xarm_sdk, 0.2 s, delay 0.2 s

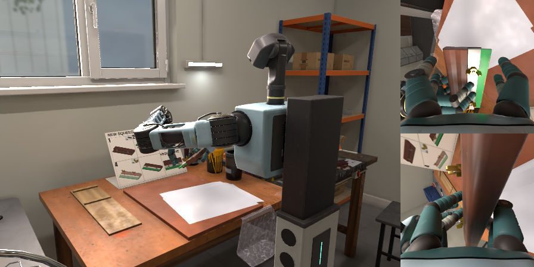R 485 56 171, 43 61 -67, -54 -42 -73, 11, tips 18 -11 129, 19 16 132, -19 16 131, -19 -11 128. L 451 118 201, -45 -32 -83, 65 52 -55, 108, tips 18 62 131, 19 -62 131, -19 -62 131, -19 62 131. Base. Camera -601 839 574, 78 -60 -21, -61 -79 0
right.set_servo_cartesian([485.3, 55.8, 171.2, -132.3, 8.3, -43.1])
right.set_gripper_position(81)
right.move_thumb(18.0, -10.7, 128.6)
right.move_index(18.6, 16.1, 131.6)
right.move_middle(-18.6, 16.4, 131.3)
right.move_ring(-18.6, -10.6, 128.4)
left.set_servo_cartesian([450.7, 117.9, 201.1, -146.4, -1.4, 127.4])
left.set_gripper_position(819)
left.move_thumb(18.4, 62.1, 131.1)
left.move_index(18.6, -61.7, 131.5)
left.move_middle(-18.6, -62.4, 131.0)
left.move_ring(-18.6, 61.9, 131.0)
base.move(0.0, 0.0, 0.0)

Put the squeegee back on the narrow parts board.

right.set_servo_cartesian([484.9, 55.8, 172.1, -132.3, 8.4, -43.1])
right.set_gripper_position(0)
right.move_thumb(17.7, 18.4, 110.6)
right.move_index(19.6, -29.8, 94.6)
right.move_middle(-17.6, -26.7, 99.2)
right.move_ring(-17.6, 28.3, 97.4)
left.set_servo_cartesian([441.1, 105.8, 179.9, -147.0, -1.6, 127.4])
left.move_thumb(18.4, 62.5, 131.1)
left.move_index(18.6, -61.7, 131.4)
left.move_middle(-18.6, -62.1, 131.3)
left.move_ring(-18.6, 61.5, 131.5)
base.move(0.0, 0.1, 0.0)
